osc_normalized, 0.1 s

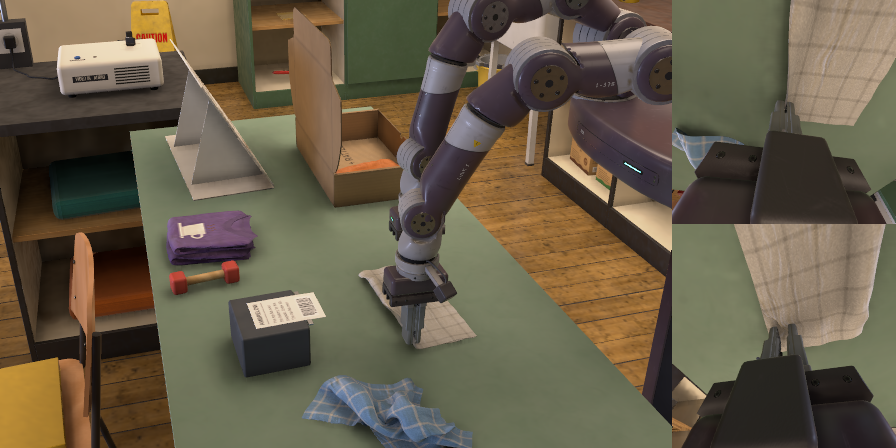R 449 -131 16, -1 0 -100, 100 1 -1, 13. L 533 86 21, 3 0 -100, -100 0 -3, 2. Base. Camera 924 1137 815, -22 -86 -47, -97 25 -1

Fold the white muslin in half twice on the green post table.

[0.000, 0.000, 0.000, 0.000, 0.000, 0.000, 0.78, 0.000, 0.000, 0.000, 0.000, 0.000, 0.000, 0.98, 0.000, 0.000, 0.000]
